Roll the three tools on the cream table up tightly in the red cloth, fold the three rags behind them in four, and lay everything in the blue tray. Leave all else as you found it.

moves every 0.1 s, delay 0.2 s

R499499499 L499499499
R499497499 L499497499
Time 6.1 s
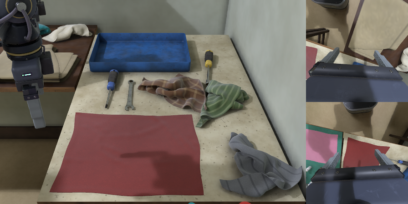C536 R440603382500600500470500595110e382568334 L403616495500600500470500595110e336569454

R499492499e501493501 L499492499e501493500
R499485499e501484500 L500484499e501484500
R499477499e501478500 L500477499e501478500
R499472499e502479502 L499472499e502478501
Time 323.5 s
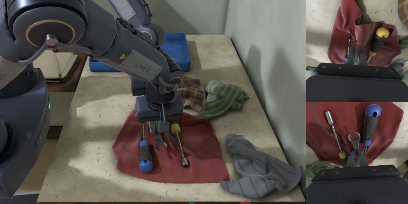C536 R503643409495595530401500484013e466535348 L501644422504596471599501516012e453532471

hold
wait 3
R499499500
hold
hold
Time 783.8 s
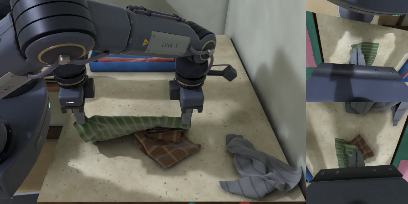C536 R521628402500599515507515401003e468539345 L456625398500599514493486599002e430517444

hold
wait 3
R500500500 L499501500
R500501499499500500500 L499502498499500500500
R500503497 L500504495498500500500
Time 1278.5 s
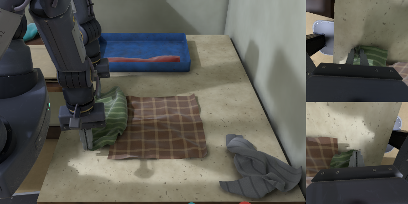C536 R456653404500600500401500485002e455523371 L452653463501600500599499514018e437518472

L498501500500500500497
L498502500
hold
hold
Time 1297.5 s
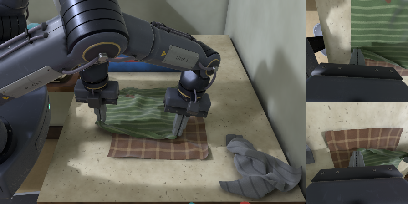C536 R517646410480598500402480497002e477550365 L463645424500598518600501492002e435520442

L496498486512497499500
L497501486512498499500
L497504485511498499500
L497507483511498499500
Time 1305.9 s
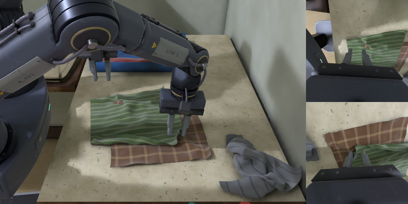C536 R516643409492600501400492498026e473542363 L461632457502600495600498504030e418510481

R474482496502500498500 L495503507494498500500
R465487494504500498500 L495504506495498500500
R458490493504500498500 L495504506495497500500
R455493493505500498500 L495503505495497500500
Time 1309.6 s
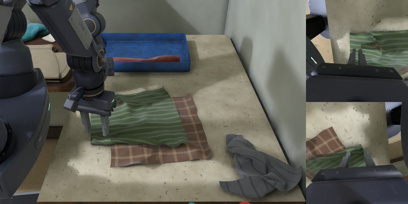C536 R462646411500600501404500529042e451520372 L458646447501597475599502514005e434518483

R499509501 L499509496
R499509500 L499508497
R499508500 L499507497
R499505500 L499505498
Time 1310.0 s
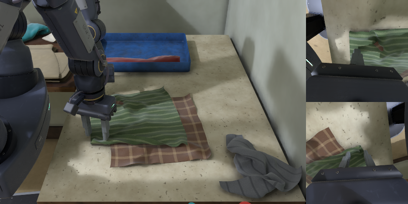C536 R462650411500600500405500530042e453522376 L458650445501597475599502514000e438520481

R499503500 L499503499
hold
hold
hold
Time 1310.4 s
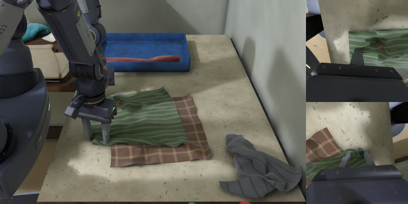C536 R462652411500600500405500530042e454523378 L458652444501597475599502514000e440522480

hold
L499500499
L499501499
L499502499
hold
L499502499
hold
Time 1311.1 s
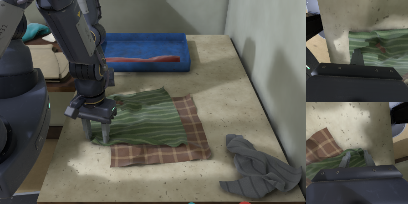C536 R462652411500600500405500530042e454523378 L458652444501597475599502514000e441522480

L499501500
hold
hold
R500499500500500500495
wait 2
R499500499500500500495
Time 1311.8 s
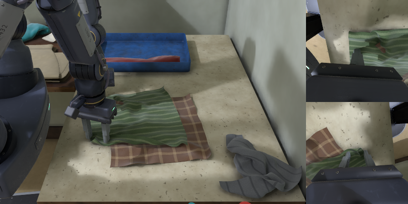C536 R462652411500600500405500530037e454523377 L458652444501597475599502514000e441522480

hold
R499499500500500500495
R499499500
R499499500500500500495
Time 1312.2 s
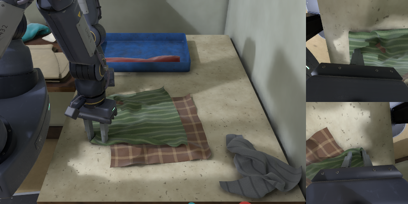C536 R462652411500600500405500530027e454523377 L458652444501597475599502514000e441522480

hold
R499500500500500500495
hold
R499500500500500500495
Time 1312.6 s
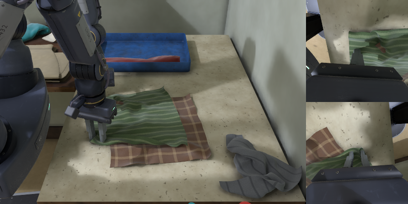C536 R462652411500600500405500530017e454523377 L458652444501597475599502514000e441522480

hold
R499499499500500500497
hold
R499500499500500500497
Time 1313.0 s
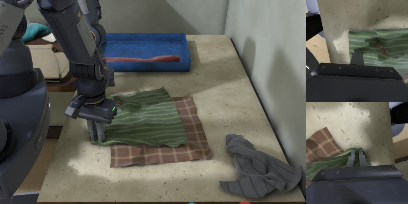C536 R462652411500600500405500530008e454523377 L458652444501597475599502514000e441522480

hold
R500500500500500499497
hold
hold
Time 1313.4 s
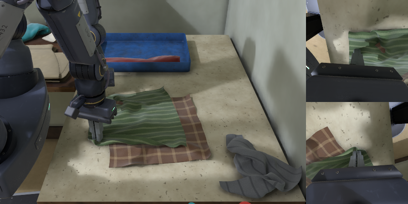C536 R462652411500600500405500530001e454523377 L458652444501597475599502514000e441522480

R499500500500500500505
hold
hold
hold
hold
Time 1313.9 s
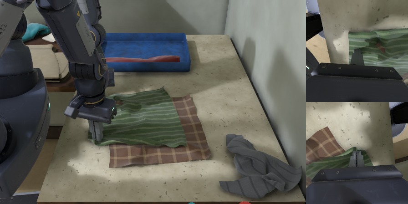C536 R462652411501600500405501530002e454523378 L458652444501597475599502514000e441522480

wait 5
R499499499501502500500
R499497498501504500500
R499495497500507500500
R498492496500510501500
R497491495500513501500
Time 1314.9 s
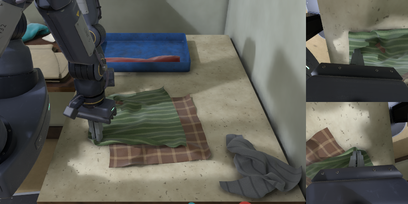C536 R462651411501600501406500534002e453522377 L458652444501597475599502514000e441522480

R497491494501515501500 L499502499
R497492494501516500500
R498494494501516501500 L499501500
R498496494502516501500
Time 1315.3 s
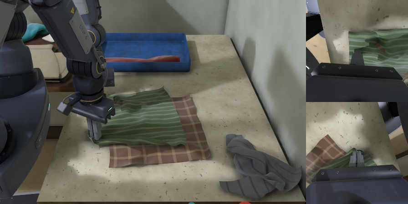C536 R461648409500600501414499551002e450519373 L458652444501597475599502514000e441522480

R498498493503517501500
R497498493503517501500
R497497493502517501500
R498497494502517501500 L499502500
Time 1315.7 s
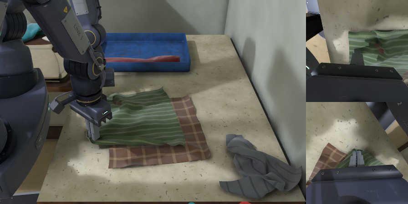C536 R461646406499600505428496570002e448518371 L458652444501597475599502514000e441522480

R498498493503516501500
R498499493503516501500
R498499493503516501500 L499501500
R498500494503516502500
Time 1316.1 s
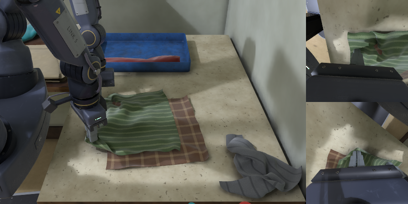C536 R460646404499600509446492584002e446516368 L458652444501597475599502514000e441522480

R498501494503516503500
R498502494504515503500 L499502500
R498503494504515503500
R498504494504514503500
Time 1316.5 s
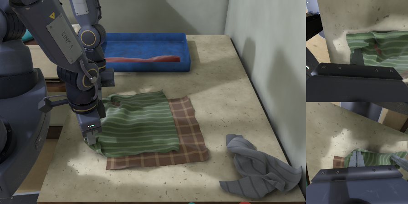C536 R460646402499599514468487594002e446516365 L458652444501597474599502514000e441522480

R499504493504514503500 L499501501
R499503493504514503500
R498503494504515503500 L499502501
R498503495504515503500
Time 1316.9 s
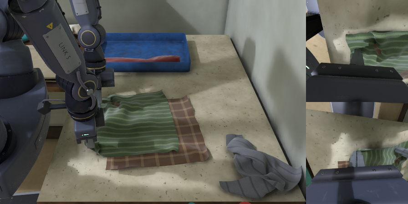C536 R459648399498598520489480597002e448518360 L458652444501597474599502514000e441522480

R499503495505514503500
R499503494504513503500
R499502495503511503500
R499502496502508502500
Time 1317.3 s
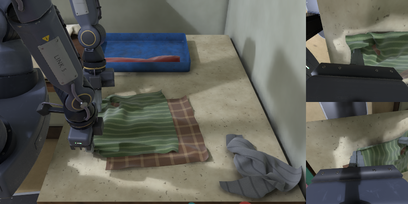C536 R459649398499596527510473596002e450520355 L458652444501597474599502514000e441522480

R499501497502505501500
L499502501501500500500
hold
hold
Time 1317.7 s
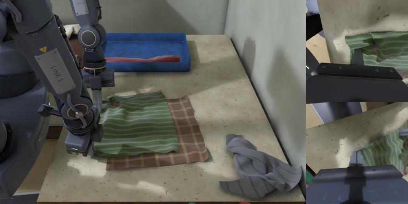C536 R459650397500595530521470593002e451521352 L458652444501597474599502514000e441522480

hold
L499500502501499500540
L499498503501499500540
R499499500499499500500 L498494503501498500540
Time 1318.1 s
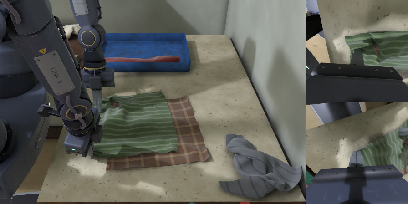C536 R459650397500595530521470593002e451521352 L458652444501597475599502514000e441522480

L498489503502497501539
L499487504503495501500
L499487504503493501500
L499489504502489502500
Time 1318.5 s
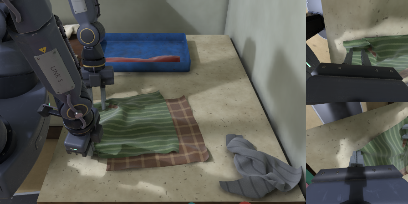C536 R459650396500596529521471594002e451521353 L457650445501597477598503517039e436519478

R499499501 L498491505502487502500
L498493505502485502500
L497495505502484502500
L497496505502484503500
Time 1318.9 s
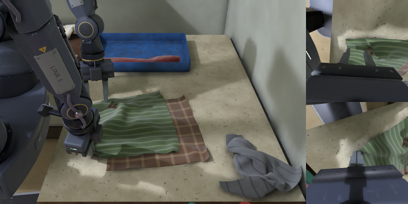C536 R459650397500596529520471594002e451520353 L457645447503598480594504533042e431515475

L497495505502483503500
R499500501 L498495504502483503500
L497495504502483502500
L497496505502484502500
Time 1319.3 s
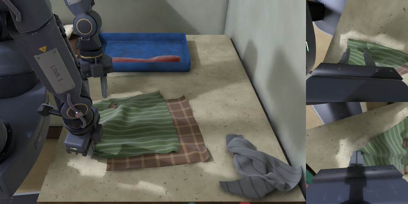C536 R459650397500596529520471594002e451521353 L456644449503599484584506554042e428513471

L497495505502483503500
L498495505502483503500
L498495505502484502500
L497497505502484502500
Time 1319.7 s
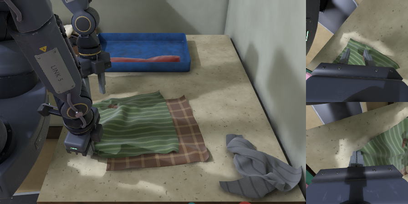C536 R459650397500596529520471594002e451521353 L456642451503599487566508575042e425511468

L497497504502483502500
L497499503502482502500
L498501503502482502500
L498503502502482501500
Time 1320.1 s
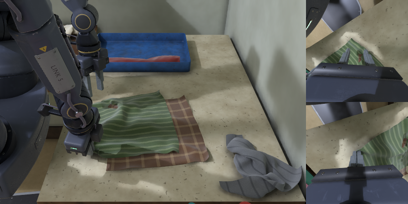C536 R459650397500596529520471594002e451521353 L455640453503599490548507587042e423510464

L498503502502482501500
L498503502502482501500e502502482
L498504502502481501500
L498504501502482500500
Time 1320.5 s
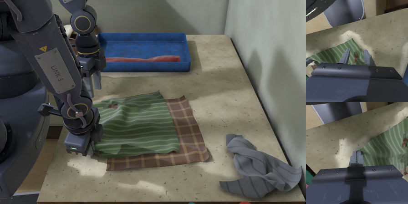C536 R459650397500596529520471594002e451521353 L454642454502600494524505597042e423511458

L498503502502481500500
R499499501 L498503502502481501500
L498504502502482501500
L498503501501484501500
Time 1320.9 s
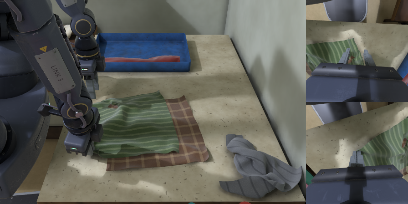C536 R459650397500596529520471594002e451521353 L454643454503600498497503600042e424512451

L498502501501486500500
L498502501501490500500
L498501501501494500500
hold
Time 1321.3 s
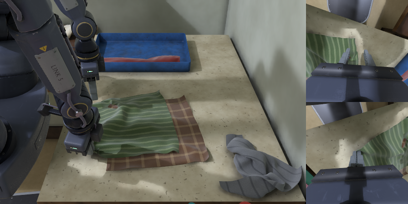C536 R459650397500596529520471594002e451520353 L454645455502600500475501597042e425513447

L499500500500499500500
hold
hold
hold
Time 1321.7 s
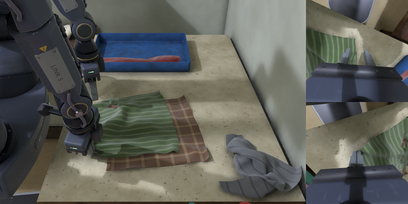C536 R459650397500596529520471594002e451520353 L453645455502600501471500596042e425513446

hold
hold
R499500501
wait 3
L498500499500499500500
